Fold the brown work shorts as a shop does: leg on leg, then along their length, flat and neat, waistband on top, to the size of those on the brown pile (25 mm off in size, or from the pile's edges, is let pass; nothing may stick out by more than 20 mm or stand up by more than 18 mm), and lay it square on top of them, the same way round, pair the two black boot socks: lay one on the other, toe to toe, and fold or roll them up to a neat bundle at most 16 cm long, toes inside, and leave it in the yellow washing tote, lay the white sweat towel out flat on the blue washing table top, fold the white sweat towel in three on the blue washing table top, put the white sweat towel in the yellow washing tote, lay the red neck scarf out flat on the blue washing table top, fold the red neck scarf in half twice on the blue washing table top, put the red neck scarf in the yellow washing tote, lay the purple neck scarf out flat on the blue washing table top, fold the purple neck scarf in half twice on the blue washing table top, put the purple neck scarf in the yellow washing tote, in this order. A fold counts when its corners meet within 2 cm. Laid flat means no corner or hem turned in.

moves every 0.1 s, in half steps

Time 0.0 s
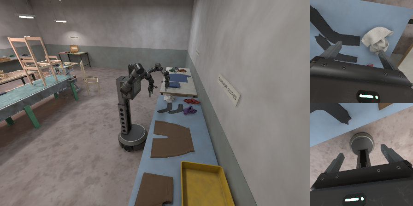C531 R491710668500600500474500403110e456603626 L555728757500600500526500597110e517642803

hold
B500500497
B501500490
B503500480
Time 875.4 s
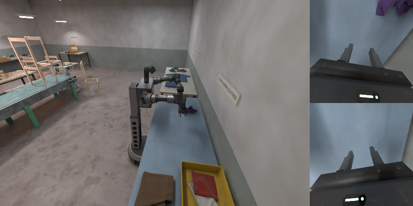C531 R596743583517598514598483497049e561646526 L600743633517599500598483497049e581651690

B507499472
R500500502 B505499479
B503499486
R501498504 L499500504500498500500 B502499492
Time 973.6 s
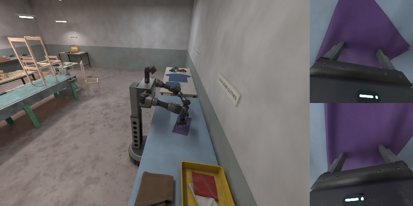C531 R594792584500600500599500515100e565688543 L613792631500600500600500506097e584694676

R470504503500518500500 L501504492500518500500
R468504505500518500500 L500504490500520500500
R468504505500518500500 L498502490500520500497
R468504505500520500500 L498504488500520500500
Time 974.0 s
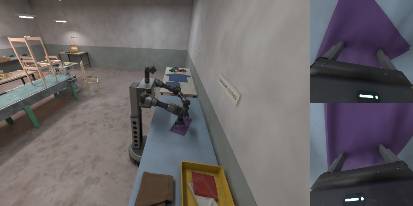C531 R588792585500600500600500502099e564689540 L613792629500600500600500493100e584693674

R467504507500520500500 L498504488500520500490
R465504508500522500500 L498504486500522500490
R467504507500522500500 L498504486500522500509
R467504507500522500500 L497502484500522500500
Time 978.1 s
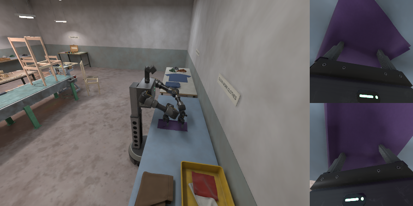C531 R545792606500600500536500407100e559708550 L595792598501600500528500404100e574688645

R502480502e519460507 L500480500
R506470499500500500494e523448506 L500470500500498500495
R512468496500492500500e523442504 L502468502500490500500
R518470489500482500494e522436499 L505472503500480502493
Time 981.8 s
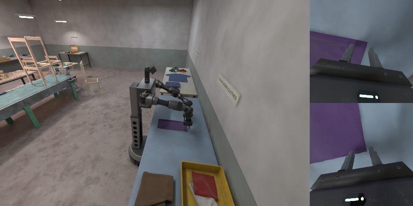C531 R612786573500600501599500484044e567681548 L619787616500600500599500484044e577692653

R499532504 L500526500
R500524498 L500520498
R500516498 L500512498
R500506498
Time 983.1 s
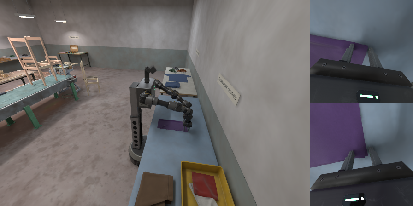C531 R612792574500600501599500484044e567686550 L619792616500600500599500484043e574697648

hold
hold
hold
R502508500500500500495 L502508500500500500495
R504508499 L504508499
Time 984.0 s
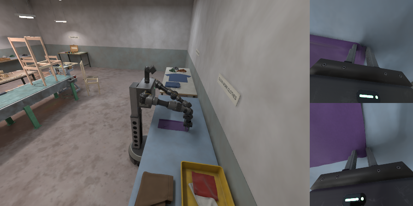C531 R613792574500600501599501484028e567687552 L620792616499600499599501484028e571698645

R508508497500500500494 L510508498500500498494
R508508497 L510506498
R508508499500500500493 L512506498500500498494
R510508498 L512508498
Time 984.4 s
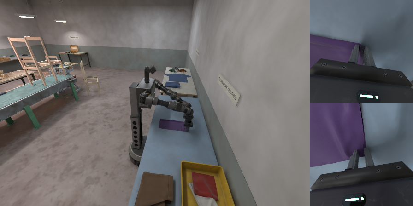C531 R614792573499600501599501484018e567687554 L621792616499600499599501484017e570699644

R508508497500500500493 L510508498502500500494
R508508497 L508508499
R508508497500500500493 L510506498500500500496
R510508496 L510508500
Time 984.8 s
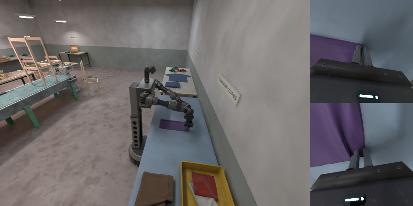C531 R615792573499600501599501484014e567688555 L622792615499600500599501484007e569699643

R510508496500500498493 L508508501
R508508497500500498493 L506506501
R506508497500500500493
hold
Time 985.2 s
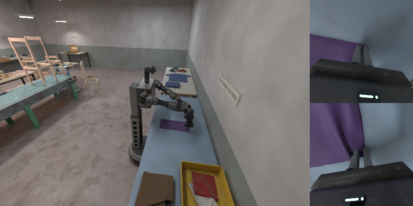C531 R617792573500600501599500484013e567689556 L623792615499600500599501484007e569699643

R502508500
hold
hold
R502506498498500498510
R502502500498500498513
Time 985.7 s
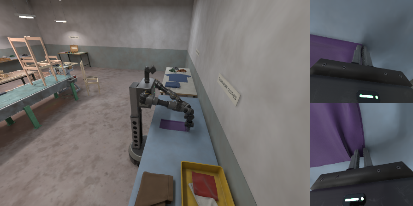C531 R617792573500600500599500484018e567688556 L623792615499600500599501484007e569699643

R500500500
R500498500500500500508e497504494
R502492500
R500486500500500500508
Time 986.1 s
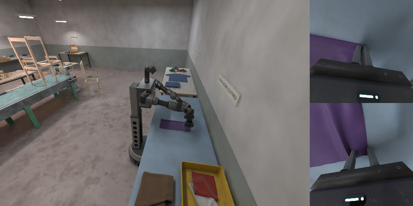C531 R617791573500600500599500484034e567689555 L623792615499600500599501484007e570699644

R498480500
R498478500
R498480500
R498482500
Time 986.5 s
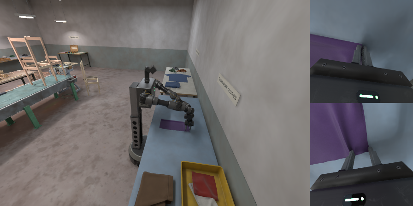C531 R616787573500600500599500484042e567685553 L623792615499600500599501484007e570699644

R500488500
R500494500500500500503
R500498500
hold
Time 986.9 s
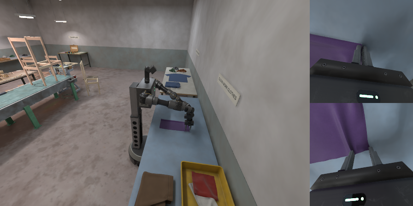C531 R616785573501600500599499484045e567683551 L623792615499600500599501484007e570699644

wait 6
R502502500
hold
hold
hold
R500502502
R498502502
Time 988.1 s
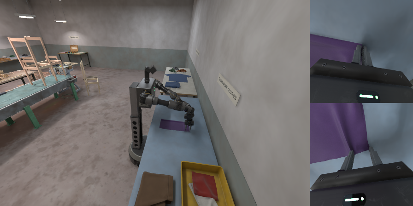C531 R616785573501600500599499484045e567683551 L623792615499600500599501484007e570699644

R497502505
R495504505
R491506509500500498500
R489508510
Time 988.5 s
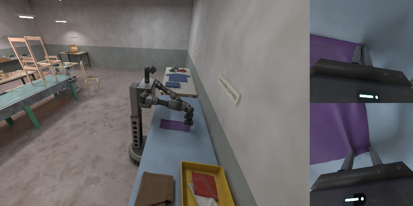C531 R614786575501600500599499484045e567683551 L623792615499600500599501484007e570699644

R488510512499500496500
R488514514499500496500
R490520514499500496500
R498524511499500496500
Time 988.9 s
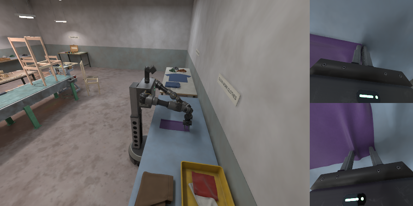C531 R612789577504600499599496484045e567685549 L623792615499600500599501484007e570699644

R507524505
R514520498500500502500
R520512497501500504500
R524506496501500504500
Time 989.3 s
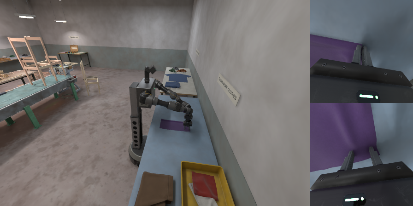C531 R615792577503600499599497484045e567688554 L623792615499600500599501484007e570699644

R524506496501500504500
R522506497501500506497
R516506497501500506509
R514504498501500504500
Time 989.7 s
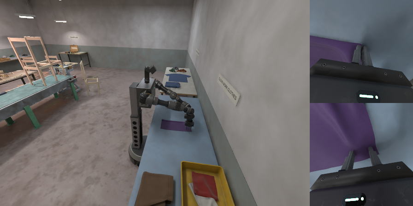C531 R618792577499600500599501484042e567691562 L623792615499600499599501484007e570699644

R508506499501500504500
R506506499
hold
hold
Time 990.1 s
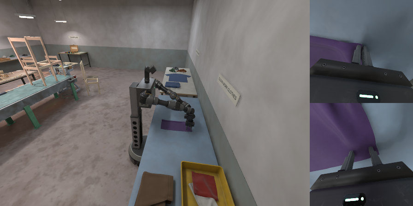C531 R620792577498600500599502484044e566693566 L623792615499600500599501484007e570699644

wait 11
R498508498
hold
hold
R500500498501498504500
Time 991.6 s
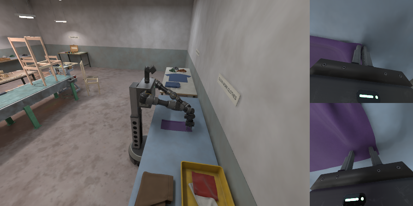C531 R620792577499600500599501484044e566693566 L623792615499600499599501484007e570699644

R499492496
R499486496501500504500
R500482498501500504500
R500488498
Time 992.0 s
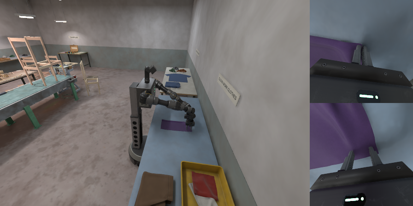C531 R619789576496600501599504484044e567691566 L623792615499600500599501484007e570699644

R500494500
hold
hold
hold
hold
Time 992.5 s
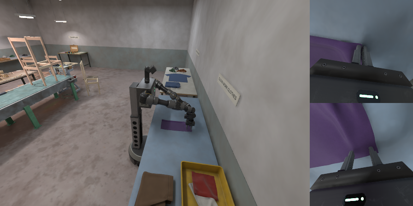C531 R619788576496600501599504485044e567691566 L623792615499600500599501484007e570699644

L498508502e505496505 B502500500
L494508503e509492509 B504500500
L490508504 B505500500
L488508504 B506500500
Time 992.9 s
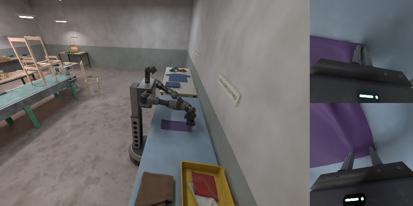C531 R621788576496600501599504485044e568691566 L624792615499600500599501484007e573697645

L485508504 B508500500
L483508505 B509500500
L485508504 B508500500
L485508504 B508500500
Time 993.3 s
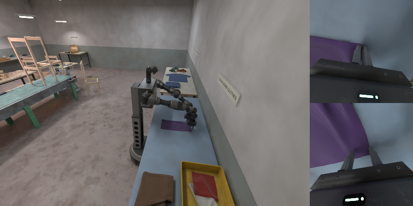C531 R624789575496600501599504485044e571691565 L624792615499600500599501484007e580693649

L486508504 B507500500
L488508504 B506500500
L492508503
B502500500
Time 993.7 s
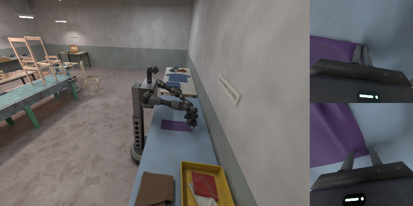C531 R626789575496600501599505485044e574691565 L624792615499600500599501484007e585692653

hold
hold
R502502500 L502502500500500500500
R502506500
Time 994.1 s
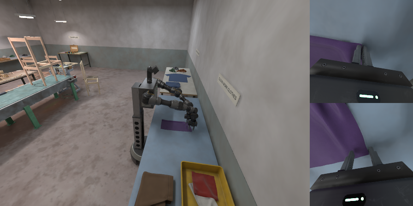C531 R627789575496600501599504485044e574691565 L624792615499600499599501484006e585692653

R502512500 L500502500500500500495
R502514500500500498500
R502514500
hold
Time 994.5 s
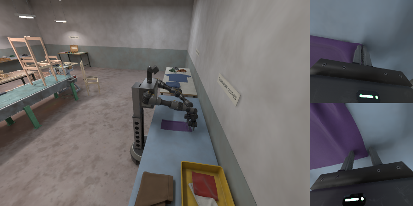C531 R627791575496600501599504484044e573693566 L624792615499600499599501484004e585692653

R500504500
hold
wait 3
R500502500
R500504500
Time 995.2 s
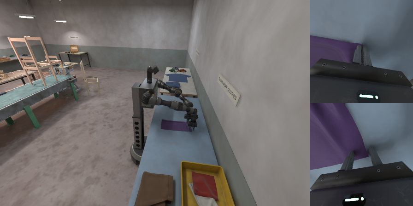C531 R627792575496600501599504485044e573694567 L624792615499600499599501484004e585692653

R500506502
R500506500
R500508500
hold
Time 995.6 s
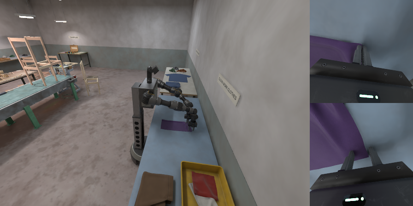C531 R627792575497600500599503484044e573695568 L624792615499600499599501484004e585692653

hold
R498508500500500500500
hold
hold
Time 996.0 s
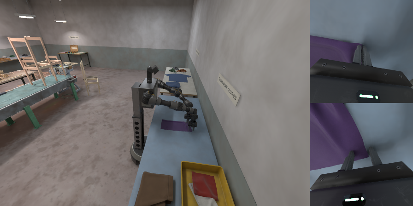C531 R627792575497600500599503484044e573694567 L624792615499600499599501484004e585692653

hold
R498506500500500502495
R496506501
R494506501500502502490
R490506502
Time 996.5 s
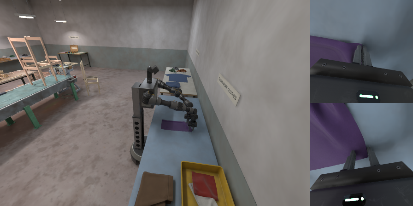C531 R627792575496600500599504484035e573694568 L624792615499600499599501484004e585692653

R490508502501500504495
R490506502
R490506502501500504494
R488508502
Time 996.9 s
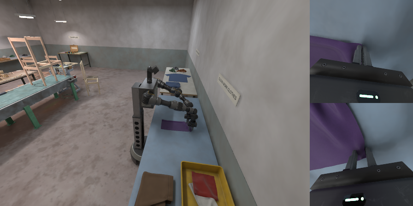C531 R626792575495600501599505484026e573694567 L624792615499600499599501484004e585692653

R488506502501500504494
R486506500501500506500
R488506500501500506494
R488508500501500506500
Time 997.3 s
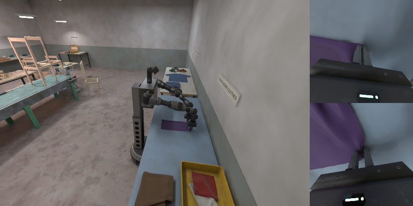C531 R625792575493600501598507484016e573694568 L624792615499600499599501484004e585692653

R488508502501500508494
R486506502502500510500
R486506502502500510496
R486506500502500510500
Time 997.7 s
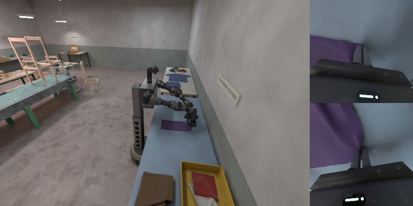C531 R624792576489599502598511484007e572696571 L624792615499600499599501484004e585692653

R488506500501500508497
R490506500501500506500
R500500500500500500505 L500500500
R502500500
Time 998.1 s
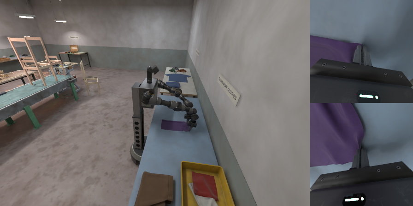C531 R623792576486599503598514484002e572697573 L624792615499600499599501484004e585692653

hold
hold
hold
R504500499499500496509
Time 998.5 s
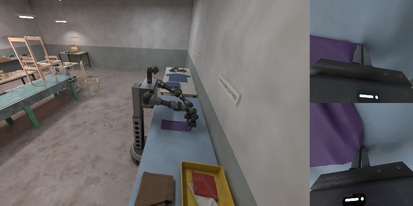C531 R623792576486599503598514484009e572697572 L624792615499600499599501484004e585692653

R508498499499500492523
R512502496498500486500
R515494496497500484515
R519486495497500484500e507486454
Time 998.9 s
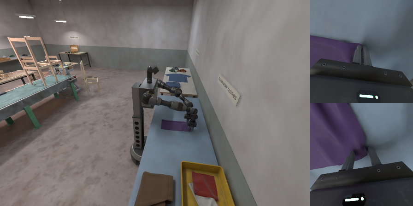C531 R626791575496600501599504484042e573694566 L624792615499600499599501484004e585692653

R520484497498498488511e504488473
R516486499e501488492
R512484500500500498500e503490504
R506484501
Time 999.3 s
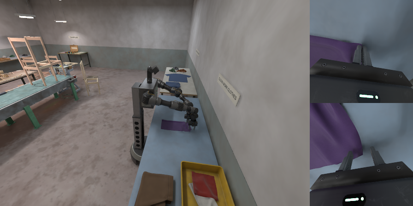C531 R629788575500600500599500484052e574692563 L624792615499600499599501484004e586692653

R502486500
R500488498
R500490498
hold
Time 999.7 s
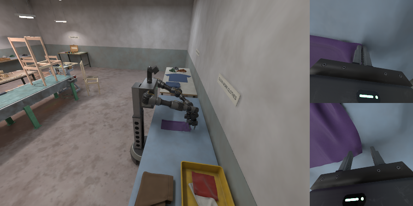C531 R629785574500600500599500484052e574690562 L624792615499600500599501484004e585692653

hold
hold
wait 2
R498500500
hold
